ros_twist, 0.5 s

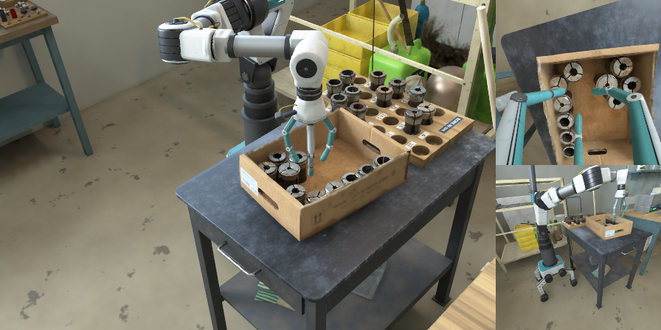R 631 -415 934, 0 0 -100, -70 72 0, 63, tips 0 -38 200, 33 19 199, -33 19 200. Base. Camera 1325 -1201 1771, -60 50 -62, 68 73 -8

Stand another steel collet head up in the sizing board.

twist: {linear: {x: -0.006, y: -0.071, z: -0.047}, angular: {x: 0.00, y: 0.02, z: 0.02}}
gripper: {position: 0.063}
thumb: {thumb_x: 0.000, thumb_y: 0.000, thumb_z: 0.000}
index: {index_x: 0.000, index_y: 0.000, index_z: 0.000}
middle: {middle_x: 0.000, middle_y: 0.000, middle_z: 0.000}
cmd_vel: {linear: {x: 0.000, y: 0.000}, angular: {z: 0.000}}
